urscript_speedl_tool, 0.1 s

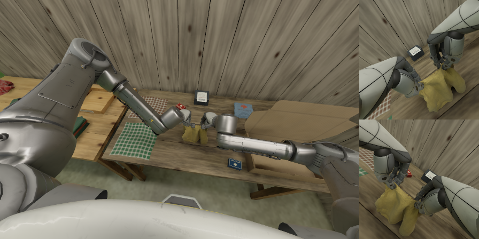R 143 588 408, -14 99 5, -3 -6 100, 0, tips 19 51 131, 25 65 136, 6 62 135, -12 56 131. L 49 586 421, 15 99 1, -30 5 -95, 0, tips 19 -49 131, 18 -64 135, 5 -61 134, -11 -59 131. Base. Head 9 52. Camera 733, 0 79 62, 100 0 0

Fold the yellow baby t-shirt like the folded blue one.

speedl(in_tool([0.004, -0.059, 0.043, -0.20, -0.01, -0.03]), a=5) # right
rq_move(255) # right
set_thumb([0.000, 0.000, 0.000]) # right
set_index([0.000, 0.000, 0.000]) # right
set_middle([0.000, 0.000, 0.000]) # right
set_ring([0.000, 0.000, 0.000]) # right
speedl(in_tool([0.009, 0.054, 0.043, 0.13, -0.01, 0.03]), a=5) # left
rq_move(254) # left
set_thumb([0.000, 0.000, 0.000]) # left
set_index([0.000, 0.000, 0.000]) # left
set_middle([0.000, 0.000, 0.000]) # left
set_ring([0.000, 0.000, 0.000]) # left
set_base([0.000, 0.000, 0.00])
set_head([0.00, 0.00])
